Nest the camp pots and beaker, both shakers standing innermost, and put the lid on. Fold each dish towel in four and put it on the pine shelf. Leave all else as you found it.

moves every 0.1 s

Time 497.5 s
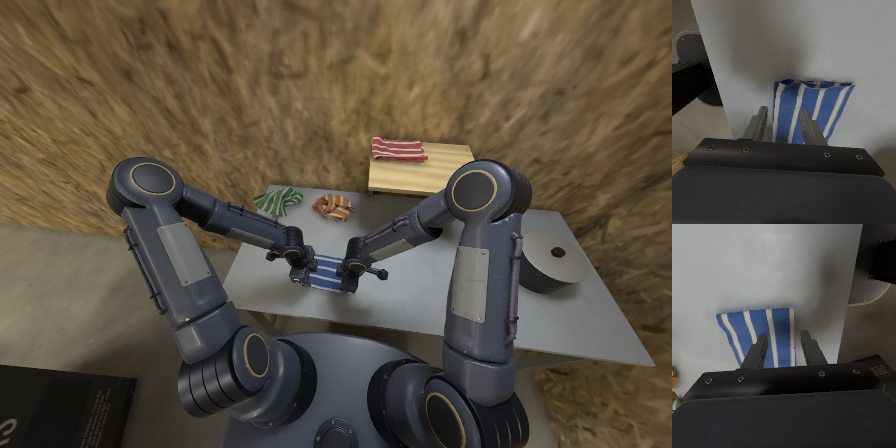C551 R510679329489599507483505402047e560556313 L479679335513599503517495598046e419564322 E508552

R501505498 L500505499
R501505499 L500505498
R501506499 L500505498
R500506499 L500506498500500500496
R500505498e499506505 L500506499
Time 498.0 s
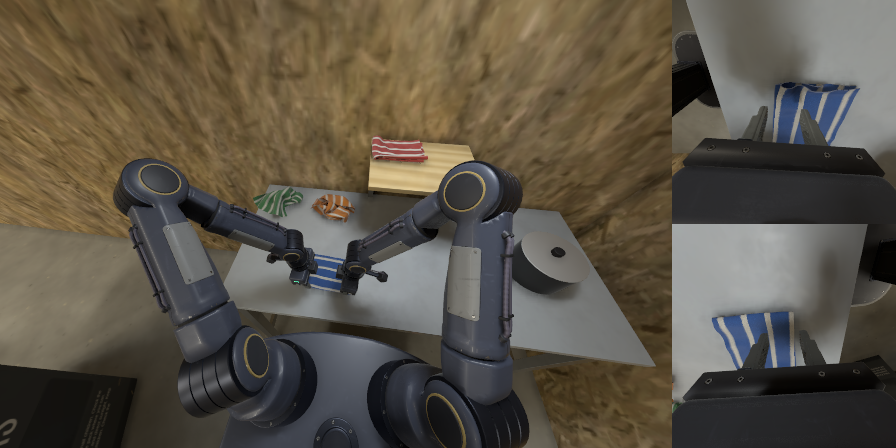C551 R510682329489599507483505402044e558558314 L479682334513599503517495598046e420566324 E508552

R501505499500500499500e500506505 L500505499
R501505499e498505504 L500505499
R501506499e496504502 L500506499
R500506499 L500505498
R501506499 L500505498
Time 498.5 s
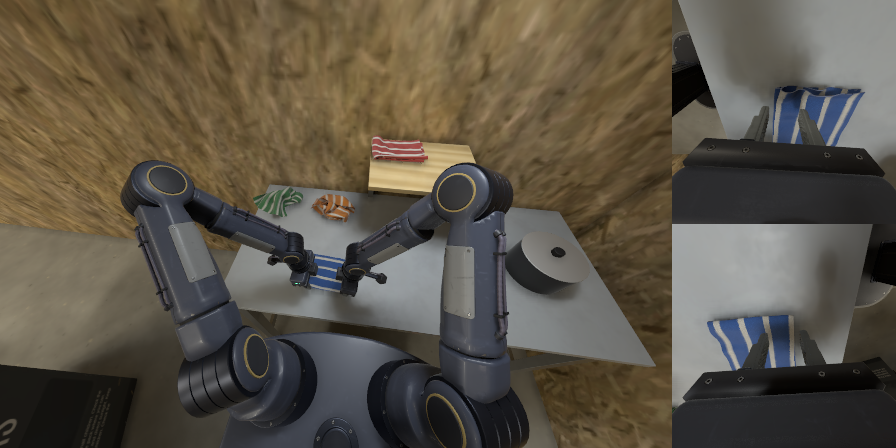C551 R510685329489599507483505402044e556560316 L479685334513599503517495598042e420568325 E508552

R501505499500500500497 L500505499
R501505499 L501506499
R501505499 L501505499
R501506499 L500505498
R500506499 L500505499
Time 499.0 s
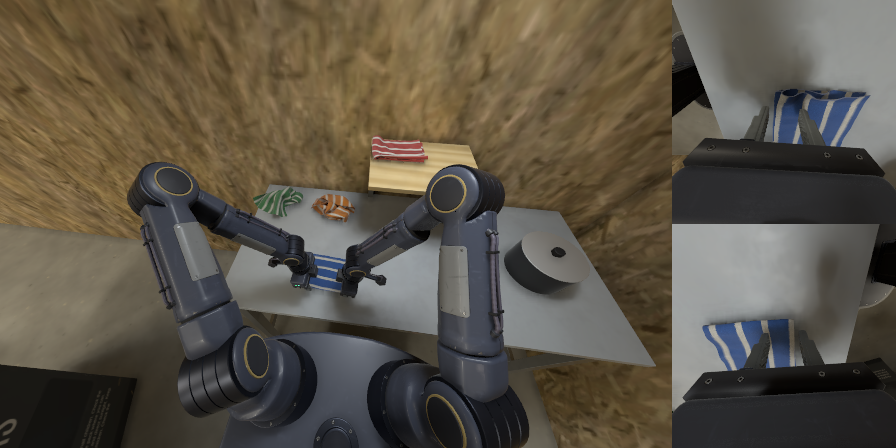C551 R511688329489599507483505402041e554561317 L479688334513599503517495598042e421570327 E508552

R500505499 L500506499
R501505499 L501505499
R501506498 L501505499
R500506498 L501505499
R500505499 L500506499
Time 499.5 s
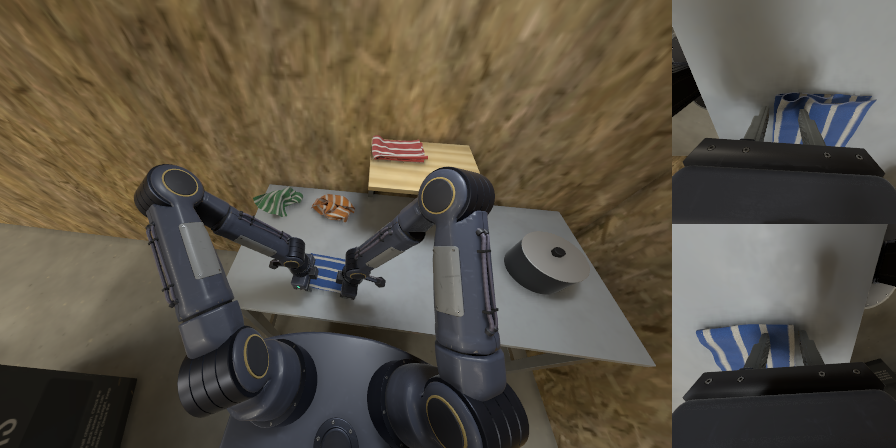C551 R510691328489599507483505402041e552563318 L479691334513599503517495598042e421573329 E508552

R501504499 L500504499
R501500499 L501499499
L500499499
hold
hold
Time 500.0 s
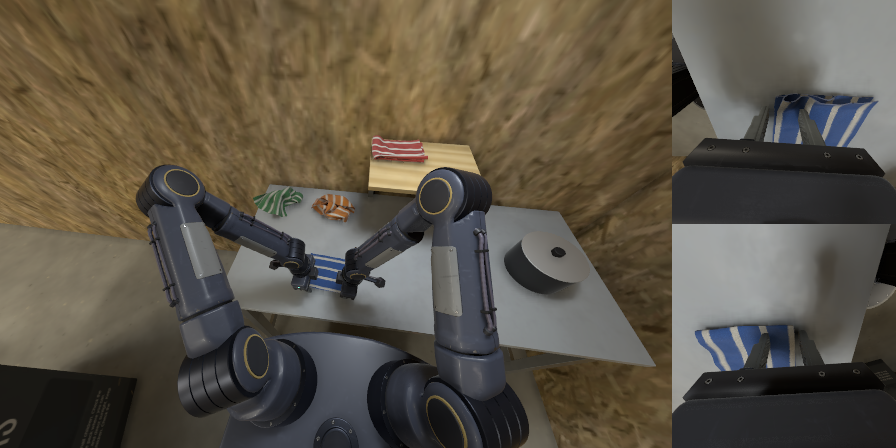C551 R510692329490599507483505402041e551563318 L479691334513599503517495598042e422573329 E508552

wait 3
L501500499
R501500499500501501494 L501501499500500500493
R501501499
hold
hold
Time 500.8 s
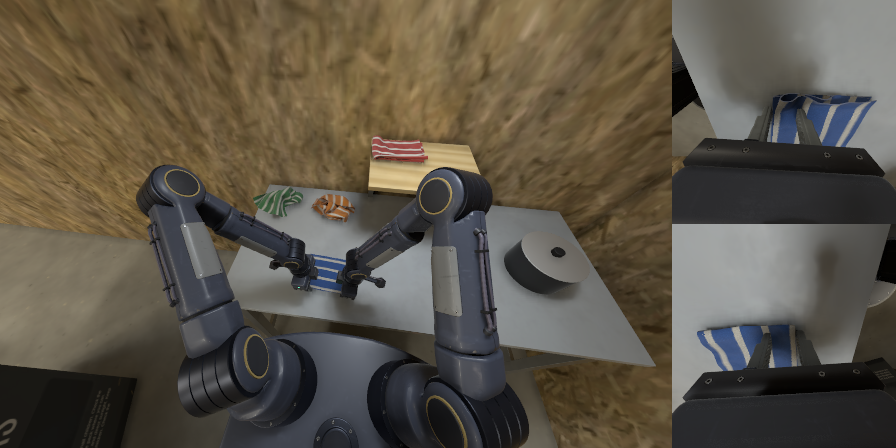C551 R510692329489599507482505402036e551563318 L479692334513599503517495598035e422573329 E508552

L500501499
R500501498 L500502499
L500502499500499501500
hold
L500501499500500500500
R501502498
hold
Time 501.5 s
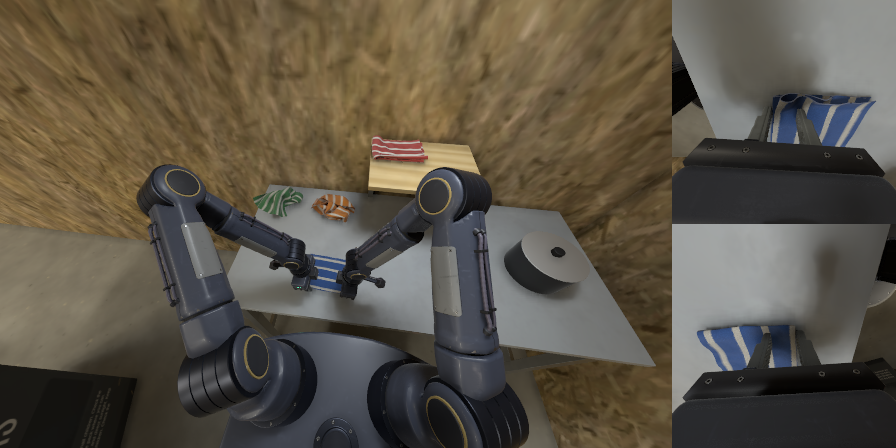C551 R510692329489599508482506402035e551563318 L479692334513599504517494598035e422573329 E508552

L501502499
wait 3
L500501498
hold
R500501498
L501502499
hold
hold
R501502499 L500501499
hold
hold
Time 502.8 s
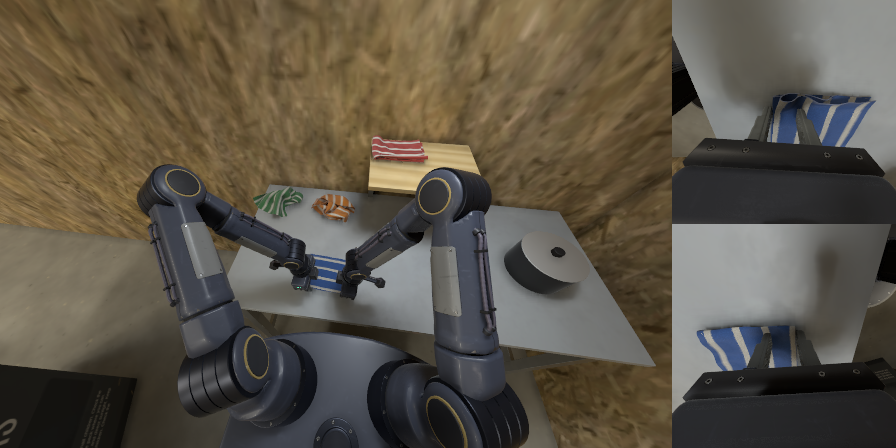C551 R510692329489599508482506402035e551563318 L479692334513599504517494598035e422573329 E508552

R501501498 L501502499
hold
R501502498
hold
L500501498
hold
L500502499
hold
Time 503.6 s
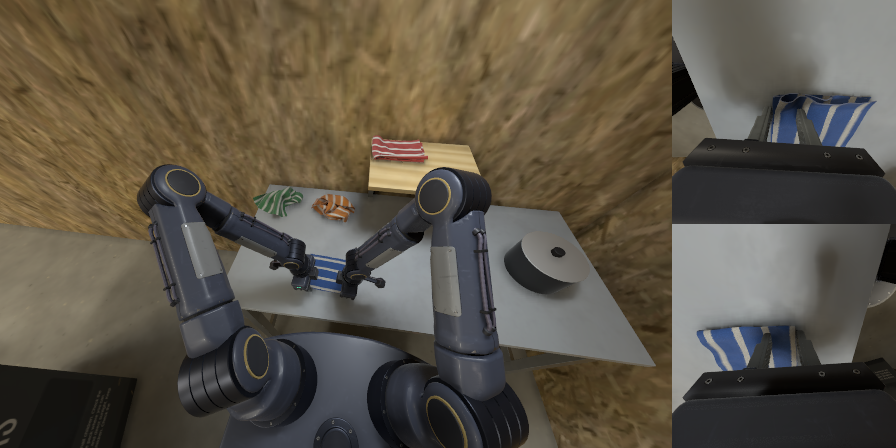C551 R510692329489599508482506402035e551563318 L479692334513599504517494598035e422573329 E508552

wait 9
R501501498
hold
R501502499
hold
hold
hold
hold
R501501498
hold
R501502498500500500493 L500501499499500500490
R501502500 L501501500500500500490
R501502501500500500490 L501502501500500500490
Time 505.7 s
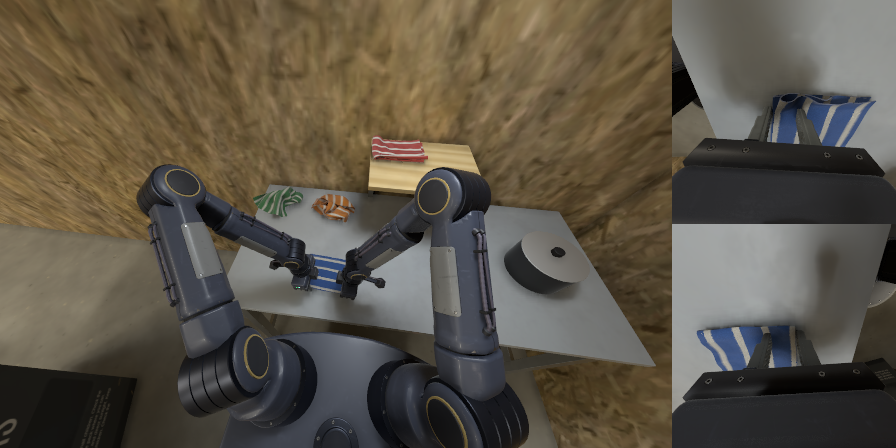C551 R510692329489599508483506402035e551563318 L479692335513599504517494598035e422573329 E508552

R502502502500500500490 L501502502501500500500
R502501502500500500490 L501502503501500500490
R502501503501500500490 L501502503500500500490
R502502504501500500492 L501501504500500500490
R502502504 L501501504501500500490
